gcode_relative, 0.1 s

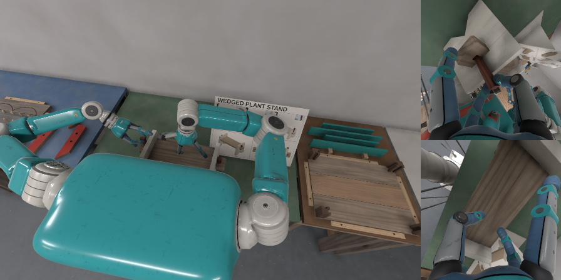R 317 8 208, 1 14 -99, 97 -25 -3, 34, tips 0 -22 124, 95 0 110, 0 25 125, -95 0 110. L 336 201 185, -4 -75 -66, 100 -4 -2, 7, tips 0 14 123, 75 0 122, 0 -6 123, -76 0 122. Base. Camera -92 -152 878, 57 8 -82, 17 -99 2

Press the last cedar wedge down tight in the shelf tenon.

T1 G91 G1 X-6.1 Y-19.5 Z9.0 A0.0 B0.0 C0.0 S30.8
T2 G91 G1 X-0.3 Y0.4 Z-1.1 A0.0 B0.0 C0.0 S0.0
